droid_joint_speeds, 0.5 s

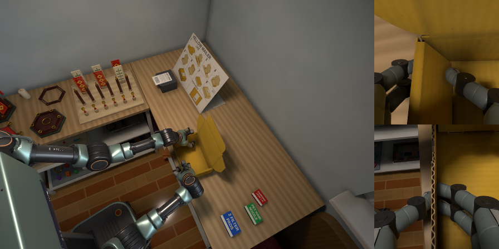R joints 31 -10 58 32 -77 13, 608 3 25, 16 65 -74, 98 -22 1, 0, tips 0 -9 144, 12 6 146, -12 5 145. L joints 40 -13 43 -18 -43 84, 757 108 31, 67 -1 -75, -25 -95 -21, 21, tips 0 19 144, 12 -21 146, -12 -18 145. Torso joints 737. Base. Camera 406 -283 1082, 31 40 -86, 83 -56 4

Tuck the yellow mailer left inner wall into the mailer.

[0.00, 0.00, 0.00, 0.00, 0.00, 0.00, 1.00, 0.000, 0.000, 0.000, 0.000, 0.000, 0.000, 0.000, 0.000, 0.000, 0.16, 0.29, -0.25, 1.44, -0.09, -0.44, 0.98, 0.000, -0.014, -0.006, 0.000, 0.005, -0.001, 0.000, 0.012, -0.004, 0.000, 0.000, 0.000, 0.000]
